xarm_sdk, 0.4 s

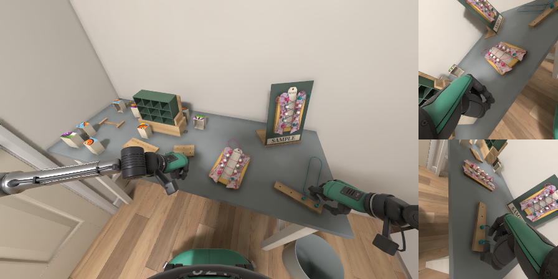R 297 -383 38, 10 -6 -99, 82 57 5, 7, tips 18 31 106, 18 63 108, 6 43 74, -10 41 66, -21 39 60. L 378 101 71, 0 0 -100, -80 60 1, 0, tips 9 -46 121, 21 -47 124, 6 -44 69, -10 -41 61, -21 -40 55. Base. Head 0 41. Camera 120 0 537, 69 0 -72, 0 -100 0
right.set_servo_cartesian([297.1, -383.2, 37.6, 177.3, 6.4, 124.4])
right.set_gripper_position(63)
right.move_thumb(17.9, 30.9, 106.5)
right.move_index(17.9, 62.9, 107.7)
right.move_middle(6.4, 43.1, 73.8)
right.move_ring(-9.8, 40.7, 65.8)
right.move_little(-21.1, 39.1, 59.7)
left.set_servo_cartesian([378.0, 101.0, 71.0, 179.7, 0.1, -127.2])
left.set_gripper_position(0)
left.move_thumb(9.3, -46.0, 120.8)
left.move_index(20.9, -47.1, 124.2)
left.move_middle(6.0, -44.0, 68.6)
left.move_ring(-10.3, -40.9, 61.0)
left.move_little(-21.5, -39.9, 55.2)
base.move(0.0, 0.0, 0.0)
head.move(0.0, 41.3)

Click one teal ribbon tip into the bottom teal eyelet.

right.set_servo_cartesian([299.3, -382.4, 18.6, 177.3, 6.4, 124.5])
right.set_gripper_position(65)
right.move_thumb(17.8, 30.1, 106.4)
right.move_index(17.8, 62.6, 107.7)
right.move_middle(6.3, 43.2, 74.1)
right.move_little(-20.9, 39.1, 59.8)
left.set_servo_cartesian([378.5, 100.9, 70.8, 179.7, 0.0, -127.2])
left.set_gripper_position(1)
left.move_thumb(10.9, -44.3, 122.2)
left.move_index(21.0, -48.3, 124.7)
left.move_middle(6.0, -44.0, 68.5)
left.move_ring(-10.5, -41.1, 60.9)
left.move_little(-20.6, -40.4, 55.2)
